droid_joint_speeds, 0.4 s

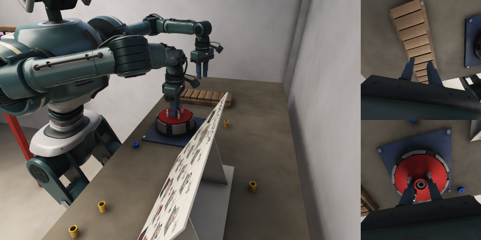R joints 101 -14 -107 83 105 -73 93, 340 147 89, -2 -2 -100, 1 -100 2, 33. L joints 93 85 -91 109 91 -91 -5, 382 430 136, 1 0 -100, -49 -87 0, 32. Torso joints 417. Base. Camera 607 -600 531, -27 81 -52, 95 30 -3

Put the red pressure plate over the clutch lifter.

[-0.01, 0.00, 0.00, 0.00, 0.00, 0.00, 0.00, 0.59, 0.00, 0.00, 0.00, 0.00, 0.00, 0.00, 0.00, 0.62, 0.000, 0.000, 0.000, 0.000]
